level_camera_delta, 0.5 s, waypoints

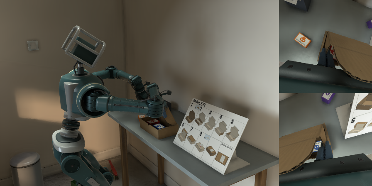R 137 663 1701, 35 91 20, 44 3 -90, 3. L 36 660 1887, 35 92 19, 54 -3 -84, 2. Base. Camera 811, -1 29 96, 100 3 0

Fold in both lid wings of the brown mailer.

R478544484524501461497 L476546490523498460498 B500500500
